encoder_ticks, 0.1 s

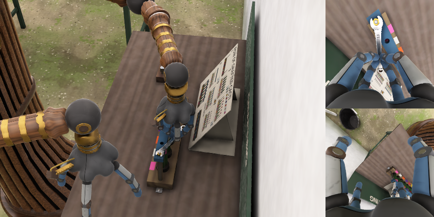R joints 86 94 -82 104 96 -97 -71, 558 -594 380, 0 0 -100, 0 100 0, 195, tips 0 -110 179, 109 0 179, 0 109 179, -109 0 179. L joints -5 85 -94 63 -93 84 -98, 717 -214 202, 0 -1 -100, -97 -23 0, 5, tips 0 12 178, 14 -2 178, 2 -13 177, -13 3 177. Torso joints 415. Base. Camera 858 -1196 1328, -13 69 -71, 99 17 -2
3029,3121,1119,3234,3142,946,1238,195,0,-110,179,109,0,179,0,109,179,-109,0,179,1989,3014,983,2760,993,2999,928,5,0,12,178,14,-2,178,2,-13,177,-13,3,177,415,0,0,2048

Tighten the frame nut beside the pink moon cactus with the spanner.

3029,3121,1119,3234,3142,946,1237,195,0,-110,179,109,0,179,0,109,179,-109,0,179,1982,3015,984,2747,995,3000,899,0,0,0,170,-6,0,165,0,6,165,6,0,165,415,0,0,2048
